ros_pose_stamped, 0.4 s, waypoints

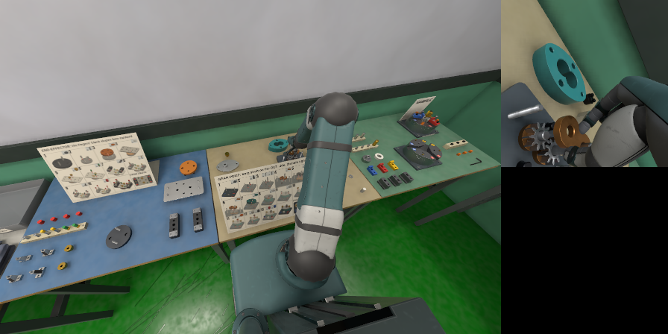R 614 -226 98, 2 -32 -95, 100 2 1, 11, tips 15 29 124, 15 64 125, 7 45 63. Base. Camera 13 158 818, 59 -12 -80, -20 -98 0
pose: {position: {x: 0.6140, y: -0.2262, z: 0.0981}, orientation: {x: 0.693, y: 0.703, z: -0.111, w: 0.120}}
gripper: {position: 0.0107}
thumb: {thumb_x: 0.0149, thumb_y: 0.0289, thumb_z: 0.1240}
index: {index_x: 0.0151, index_y: 0.0642, index_z: 0.1250}
middle: {middle_x: 0.0067, middle_y: 0.0451, middle_z: 0.0628}
base: {forward: 0.0000, left: 0.0000, turn_left: 0.000}

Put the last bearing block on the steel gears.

pose: {position: {x: 0.6142, y: -0.2264, z: 0.0599}, orientation: {x: 0.693, y: 0.703, z: -0.110, w: 0.121}}
gripper: {position: 0.0000}
thumb: {thumb_x: 0.0160, thumb_y: 0.0437, thumb_z: 0.1199}
index: {index_x: 0.0174, index_y: 0.0496, index_z: 0.1207}
middle: {middle_x: 0.0067, middle_y: 0.0444, middle_z: 0.0624}
base: {forward: -0.0002, left: 0.0000, turn_left: 0.000}
